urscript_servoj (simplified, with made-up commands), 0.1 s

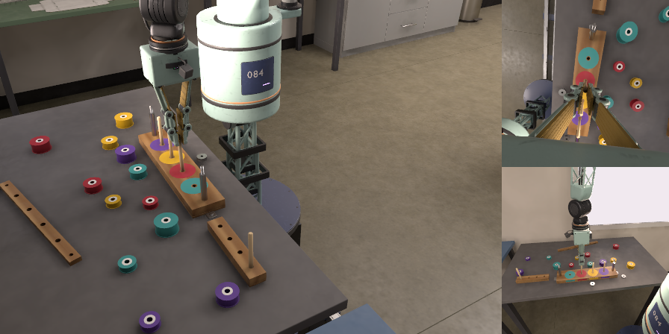R joints 45 39 132 0 8 -46, 426 -392 940, 0 0 -100, 2 -100 0, 9. Torso joints 235. Base. Camera 1492 -730 1574, -74 38 -56, 46 89 -1
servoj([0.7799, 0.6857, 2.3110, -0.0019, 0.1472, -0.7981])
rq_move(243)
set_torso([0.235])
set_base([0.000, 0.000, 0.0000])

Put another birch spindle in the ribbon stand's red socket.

servoj([0.7801, 0.7118, 2.3141, -0.0053, 0.1148, -0.7945])
rq_move(255)
set_base([0.000, 0.000, 0.0001])
